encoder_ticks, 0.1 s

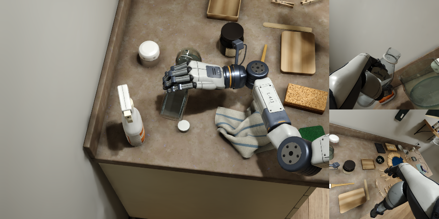R joints 112 15 -78 93 -105 98 -104, 456 25 343, 0 0 -100, 100 0 0, 96, tips 15 -12 123, 21 106 124, 4 106 125, -13 107 122, -28 104 102. L joints 30 36 -43 77 -49 -82 99, 559 414 104, 46 69 -55, -28 -48 -83, 33, tips 17 -21 123, 21 -68 125, 4 -70 125, -12 -77 122, -28 -79 109. Torso joints 619. Camera 58 736 1080, 41 -23 -88, -60 -80 -7
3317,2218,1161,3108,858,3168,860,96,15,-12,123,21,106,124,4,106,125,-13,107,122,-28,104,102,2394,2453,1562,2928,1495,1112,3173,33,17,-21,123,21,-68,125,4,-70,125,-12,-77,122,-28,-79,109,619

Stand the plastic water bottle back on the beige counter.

3316,2219,1160,3110,857,3168,861,96,15,-12,123,21,106,124,4,106,125,-13,107,122,-28,104,102,2397,2452,1564,2925,1501,1110,3190,18,17,-44,118,21,-56,122,4,-63,123,-12,-75,121,-28,-77,110,620
